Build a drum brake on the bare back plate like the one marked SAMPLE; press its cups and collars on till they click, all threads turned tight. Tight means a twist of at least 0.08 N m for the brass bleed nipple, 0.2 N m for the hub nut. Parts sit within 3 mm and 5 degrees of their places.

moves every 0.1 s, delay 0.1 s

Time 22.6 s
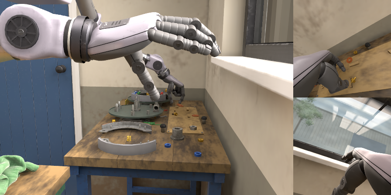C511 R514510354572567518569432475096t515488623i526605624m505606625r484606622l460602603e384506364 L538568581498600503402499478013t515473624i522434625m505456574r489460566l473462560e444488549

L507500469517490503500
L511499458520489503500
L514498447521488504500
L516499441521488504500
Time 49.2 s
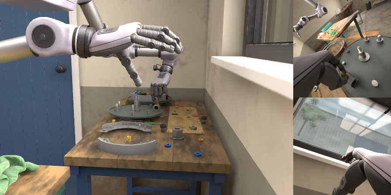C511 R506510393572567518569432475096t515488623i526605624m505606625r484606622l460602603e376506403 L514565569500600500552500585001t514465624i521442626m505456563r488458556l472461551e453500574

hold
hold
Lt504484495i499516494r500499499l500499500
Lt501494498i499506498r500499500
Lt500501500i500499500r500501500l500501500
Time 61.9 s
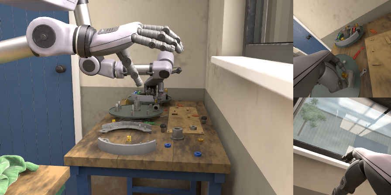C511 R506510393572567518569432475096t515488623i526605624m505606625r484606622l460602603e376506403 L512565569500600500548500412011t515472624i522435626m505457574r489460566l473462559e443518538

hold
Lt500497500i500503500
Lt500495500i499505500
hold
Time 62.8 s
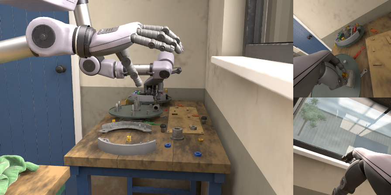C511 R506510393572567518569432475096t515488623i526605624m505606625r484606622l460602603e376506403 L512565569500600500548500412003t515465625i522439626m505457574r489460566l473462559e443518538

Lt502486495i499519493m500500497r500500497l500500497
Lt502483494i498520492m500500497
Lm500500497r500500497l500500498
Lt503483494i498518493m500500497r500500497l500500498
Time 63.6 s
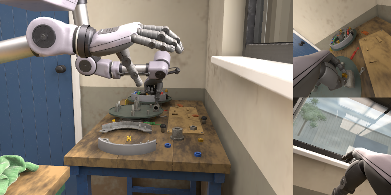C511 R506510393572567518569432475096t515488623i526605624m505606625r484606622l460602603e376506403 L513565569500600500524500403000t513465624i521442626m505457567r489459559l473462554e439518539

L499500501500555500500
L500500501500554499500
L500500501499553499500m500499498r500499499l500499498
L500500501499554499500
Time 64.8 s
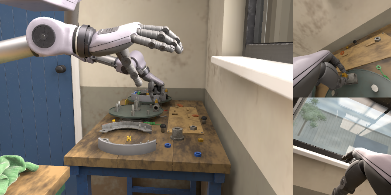C511 R506510393572567518569432475096t515488623i526605624m505606625r484606622l460602603e376506403 L513565570500600501402500481001t514465624i521442626m505456563r488458556l472461551e410497574

L501500501499547500500
L501500501500546500500
L501501500500542500500
L501501500500541501500
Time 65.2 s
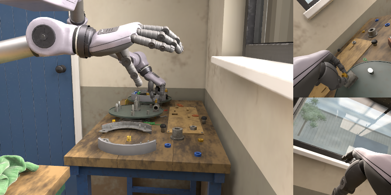C511 R506510393572567518569432475096t515488623i526605624m505606625r484606622l460602603e376506403 L513565570500600501412500547001t514465624i521442626m505456563r488458556l472461551e420481592

L501501500500543501500
L501500499500545501500
L501500499499549501500
L501500498499553501500
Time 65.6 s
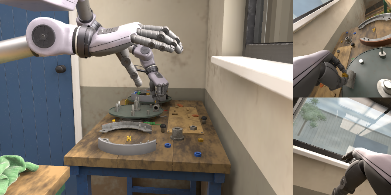C511 R506510393572567518569432475096t515488623i526605624m505606625r484606622l460602603e376506403 L514565570500600501457499590001t514465624i521442626m505456563r488458556l472461551e433482592

L501500498499554501500
L500501498500554501500
L500501498501554501500
L500500498501546501500
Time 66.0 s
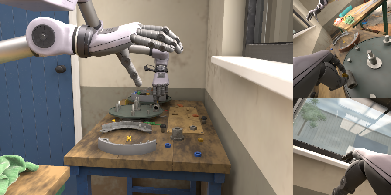C511 R506510393572567518569432475096t515488623i526605624m505606625r484606622l460602603e376506403 L514565569501600499522500598001t514465624i521442626m505456563r488458556l472461551e444493583

L501500498501527501500
hold
hold
L500500499500500501500
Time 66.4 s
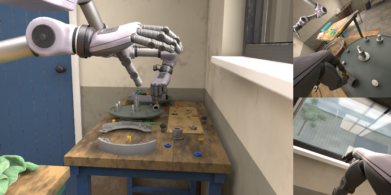C511 R506510393572567518569432475096t515488623i526605624m505606625r484606622l460602603e376506403 L514565569501600500552500585001t514465624i521442626m505456563r488458556l472461551e453500574

hold
hold
Lt503489497i499511496l500499500
Lt501498499i500502499l500499500
Lt500501500i500499500l500501500
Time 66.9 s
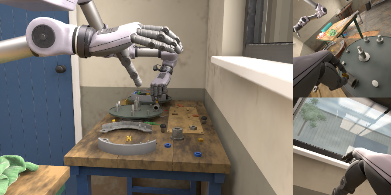C511 R506510393572567518569432475096t515488623i526605624m505606625r484606622l460602603e376506403 L514565569500600499552500585002t515466624i521442626m505456563r488458556l472460551e453500573

Ll500501500
Li500499500
Lt500501500
Lt500504500i500496500
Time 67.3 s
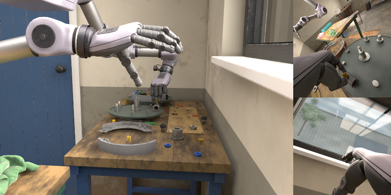C511 R506510393572567518569432475096t515488623i526605624m505606625r484606622l460602603e376506403 L514565569500600500552500585005t515468624i522440626m505456563r488458556l472461551e453500573

Lt500506500i500493500m500501505r500501504l500501503
Lt500504500i500495500m500502507r500501505l500501505
Li500498500m500501507r500501505
Lm500500506r500501505l500501505
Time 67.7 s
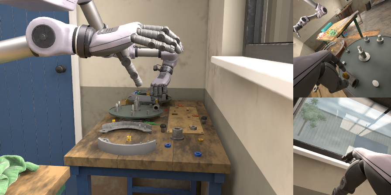C511 R506510393572567518569432475096t515488623i526605624m505606625r484606622l460602603e376506403 L514565569500600500552500585012t514473624i522434626m505457569r488459561l473462555e453500573

Lm500499504r500501504
L500501501500491500500r500501503l500500503
L500501502501470500500
L499500503501452500500m500500501r500500501
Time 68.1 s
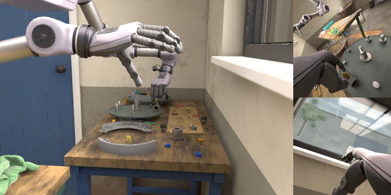C511 R506510392572567518569432475096t515488623i526605624m505606625r484606622l460602603e376506403 L514565569500600500536499593013t514473624i522434626m505456573r489460565l473462559e450498577

L499499502500443500500
L500499501499441499500
L500500501499442499500
L499500501499445499500t501499500
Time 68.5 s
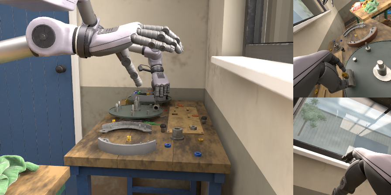C511 R506510393572567519569432475096t515488623i526605624m505606625r484606622l460602603e376506403 L514565570499600501457498590012t514473624i522434626m505457574r489460566l473462559e433483592

L499500500499450499500
L499500499499456498500
L499499499500457498500
L498499498500457499500
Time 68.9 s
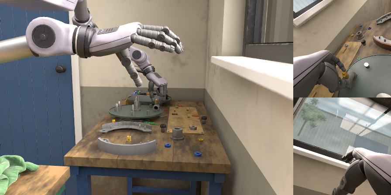C511 R506510393572567518569432475096t515488623i526605624m505606625r484606622l460602603e376506403 L513565571499600500411499545012t515472624i522434626m505457574r489460566l473462559e420482591

L499499498500456499500
L499500499501452499500
L499500500501446499500
L499500499501442499500
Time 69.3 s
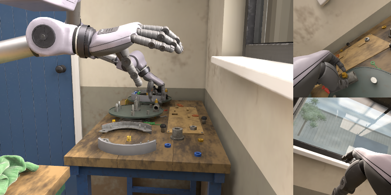C511 R506510393572567518569432475096t515488623i526605624m505606625r484606622l460602603e376506403 L513565570499600499402499479012t515472624i522434626m505457574r489460566l473462559e410496576

L500500499501440499500
L500500498501440500500
L500500498501440500500
L500499498501440501500
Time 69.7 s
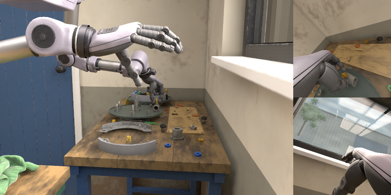C511 R506510393572567518569432475096t515488623i526605624m505606625r484606622l460602603e376506403 L512565570500600499442499419012t515472624i522434626m505457574r489460566l473462559e414510556

L500499498501441501500
L500499498501441501500
L501500497501442501500
L501499498501458502500
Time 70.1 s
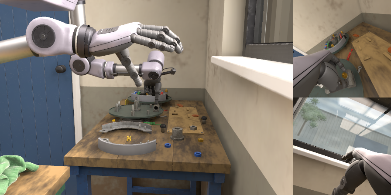C511 R506510393572567518569432475096t515488623i526605624m505606625r484606622l460602603e376506403 L512565569501600499521499402012t515472624i522434626m505457574r489460566l473462559e432518540

L501498499501479502500
hold
hold
Li500502500
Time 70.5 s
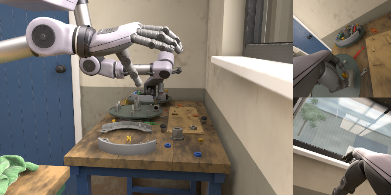C511 R506510393572567518569432475096t515488623i526605624m505606625r484606622l460602603e376506403 L512565569500600500548500412012t515472624i522434626m505457574r489460566l473462559e443518538

L500500500t500496500i500505500
L499501500t500495500i500506500
Li500507500
Lt500496500i500507499
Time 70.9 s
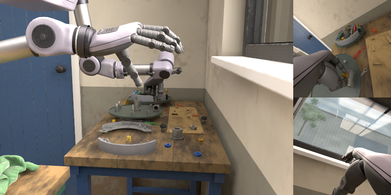C511 R506510393572567518569432475096t515488623i526605624m505606625r484606622l460602603e376506403 L512565569499600500547500412005t515468624i522440626m505457574r489460566l473462559e443518538

Lt500496500i500501499
Lt500499500i500505499
Lt501488496i499517494m500500498r500500498l500500499
Lt503477490i498528487m500500497r500500497l500500497
Lt503471486i497532482m500500497r500500497
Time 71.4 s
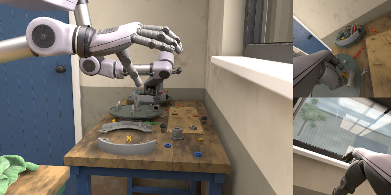C511 R506510393572567518569432475096t515488623i526605624m505606625r484606622l460602603e376506403 L512565569499600500547501412001t515466624i521442626m505456573r489460565l473462559e443518538

Lt504472487m500500497r500500497l500500498
Lt506471487m500500497r500500497l500500498
Lt509472488i498530484m500500497r500500497l500500498
L499500499499515500500t510472487m500500497r500500497l500500498
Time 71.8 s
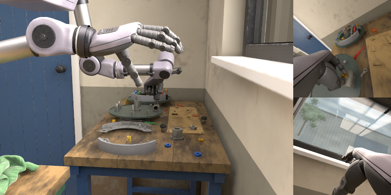C511 R506510393572567518569432475096t515488623i526605624m505606625r484606622l460602603e376506403 L512565569499600500547501412000t510464623i521444625m505456569r489460561l473462556e443518538

L499500500499537500500
L498500501500551500500t510471487m500500497r500499498l500499498
L499500501500554499500
L500500500500547499500i498531483m500500497r500499498l500499498
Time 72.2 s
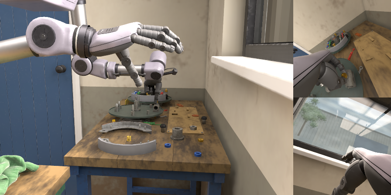C511 R506510393572567518569432475096t515488623i526605624m505606625r484606622l460602603e376506403 L512565570499600500497500400000t512464623i521443626m505456565r488459558l473462553e427517542

L499500500500538500500
L500500500499532500500
L500500500499531500500t510471487m500499499r500498499l500499499
L499500500500531499500
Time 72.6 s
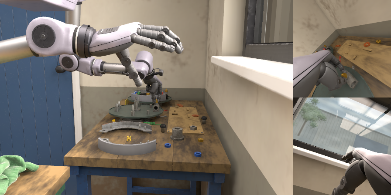C511 R506510393572567518569432475096t515488623i526605624m505606625r484606622l460602603e376506403 L513565570499600500447500415000t512464623i521443626m505456563r488459556l473461552e416512552

L499499500500530499500
L499499500499530500500
L500500500499531500500
L500500500499530500500
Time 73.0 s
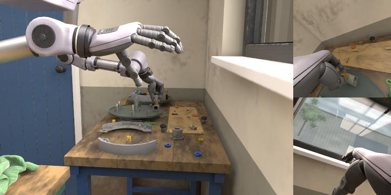C511 R506510393572567518569432475096t515488623i526605624m505606625r484606622l460602603e376506403 L513565570500600501419500441000t513465624i521443626m505455563r488457555l472460551e411506561

L500499500500530500500
L500499500500530500500
L500500500499530500500
L500500500499530500500
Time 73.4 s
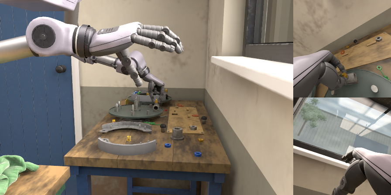C511 R506510393572567518569432475096t515488623i526605624m505606625r484606622l460602603e376506403 L513565570500600501402500480000t513465624i521443626m505455563r488457555l472460551e410497575

L500499500500531500500t510471487
L500499500500530500500
L501500500500530500500
L501500500499530500500
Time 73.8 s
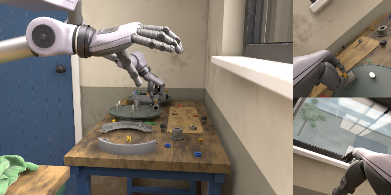C511 R506510393572567518569432475096t515488623i526605624m505606625r484606622l460602603e376506403 L513565570500600501404500527001t515465624i521443626m505455563r488457555l472460551e416485588

L500500500499530500500t507475489i498527486
L500500499500529501500t506482493i498521491l500499499
L500500499500530501500t506481493
L500500499500530501500t504483494i498519492
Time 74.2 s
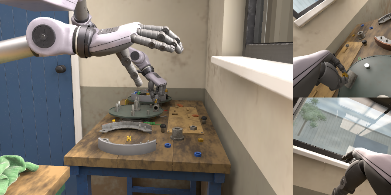C511 R506510393572567518569432475096t515488623i526605624m505606625r484606622l460602603e376506403 L514565570500600501423500564002t517466624i521443626m505455563r488457555l472460550e426479594

L499500499499530500500t503486495i499517493
L499500498499531500500t501485495
L500500498500531500500l500500501
L500500498500530501500t499483494i498518492
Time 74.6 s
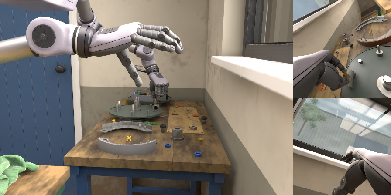C511 R506510393572567518569432475096t515488623i526605624m505606625r484606622l460602603e376506403 L514565570501600500457501590003t520467624i521443626m505455563r488457555l472459550e434483592

L499500499500530501500t499479493i498521491
L499500499500524501500t499476491i498524489
L499500499501517500500t499473489i498526487
L499500500501512500500t500470487i498529484
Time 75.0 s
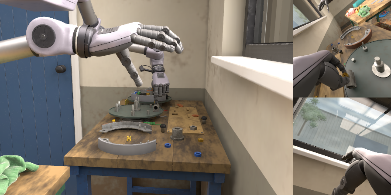C511 R506510393572567518569432475096t515488623i526605624m505606625r484606622l460602603e376506403 L514565569501600499490501600003t520467624i521443626m505455563r488457555l472459551e439489587

L500500500500497500500t499469486
L500500500t498470487
Lt497470487
hold
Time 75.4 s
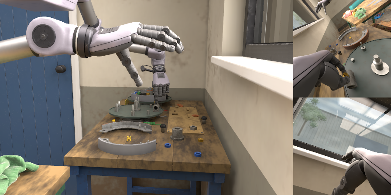C511 R506510393572567518569432475096t515488623i526605624m505606625r484606622l460602603e376506403 L514565569501600500492500600003t520467624i521443626m505455563r488457555l472459551e440490587

hold
L499500501500490500500t498480493i498520492
L499500501500481500500t500495499i500505499
L498500501500485500500t500501500i500499500
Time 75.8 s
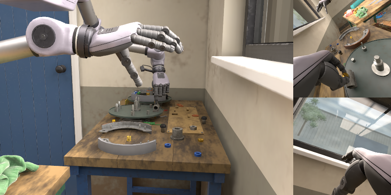C511 R506510393572567518569432475096t515488623i526605624m505606625r484606622l460602603e376506403 L514565569501600500482500598003t519467624i521443626m505455563r488457555l472459551e437487589

L499500500500494500500t501501500
Lt501501500i500500499
L500500500t501501500i500500499
Lt501503500i501497500
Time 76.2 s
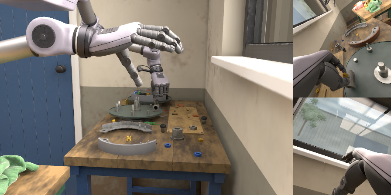C511 R506510393572567518569432475096t515488623i526605624m505606625r484606622l460602603e376506403 L514565569501600500473500596006t519469625i521441626m505455563r488457555l472459551e436486590

Lt499506500i501492500m500501504r500502504l500502503
Lt497503500m500501506r500503506l500501504
Lt496500500i500497500m500500506r500503507l500501504
L500498499t497499500m500500506r500501506l500501504
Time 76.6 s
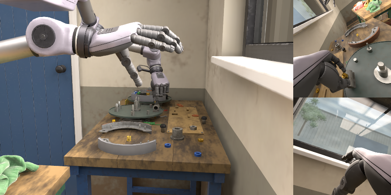C511 R506510393572567518569432475096t515488623i526605624m505606625r484606622l460602603e376506403 L514565569501600500473500596014t518474625i522434626m505456567r489459560l472460554e436486590

L500485497499501498500t498503500i500497500m500500505r500500504l500501504
L498473490499502495500t499506500i501494500m500500504l500501503
L495474470498505486500r500500501l500501502
L490486447496507476500r500500501
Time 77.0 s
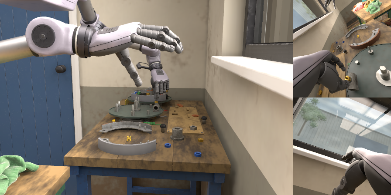C511 R506510393572567518569432475096t515488623i526605624m505606625r484606622l460602603e376506403 L514558567506600500476502597019t515477625i523430626m505456573r489460565l473462559e434475597

L487499432495506470500
L488508432497503468500
L490513435499499468500
L491516439501496470500
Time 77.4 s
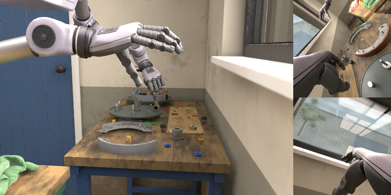C511 R506510393572567518569432475096t515488623i526605624m505606625r484606622l460602603e376506403 L511557541546589494486514598022t515479625i523428626m505456574r489460566l473462559e414487585

L494521447503494474500
L497526451505492476500
L499522464504493484500
L499512482
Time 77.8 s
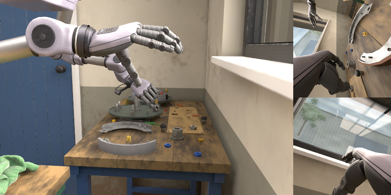C511 R506510393572567518569432475096t515488623i526605624m505606625r484606622l460602603e376506403 L510566520574567503482515597022t515479625i523428626m505456574r489460566l473462559e396506548

hold
L501500502500500500500
hold
hold
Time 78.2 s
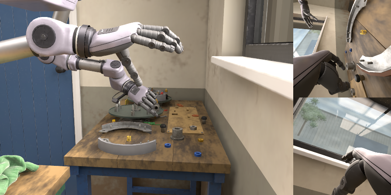C511 R506510393572567518569432475096t515488623i526605624m505606625r484606622l460602603e376506403 L510567517576565505481514597022t515479625i523428626m505456574r489460566l473462559e396507546

L507511501
L518530501499500499500
L522536501
L518528501
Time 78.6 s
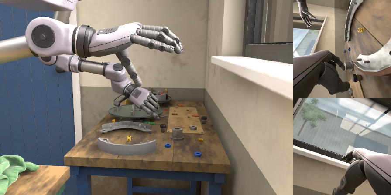C511 R506510393572567518569432475096t515488623i526605624m505606625r484606622l460602603e376506403 L514575517577564505481515597022t515479625i523428626m505456574r489460566l473462559e403511545

L509515501
L503507500
hold
hold
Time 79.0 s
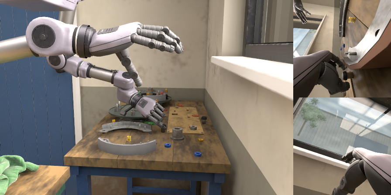C511 R506510393572567518569432475096t515488623i526605624m505606625r484606622l460602603e376506403 L518581518577564505481515597022t515479625i523428626m505456574r489460566l473462559e407512544

Lt500497500i500502500
Lt500494500i500505500
Lt500493500i500506500
Lt500494500i500506500
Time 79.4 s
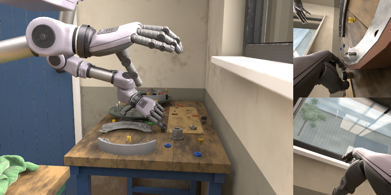C511 R506510393572567518569432475096t515488623i526605624m505606625r484606622l460602603e376506403 L518581518577564505481515597014t515474625i522433626m505456574r489460566l473462559e407512544

Lt500494500i500506500
Lt500499500
Lt501487496i499514495m500500499r500500499l500500499
Lt503474490i498525489m500500497r500500497l500500497
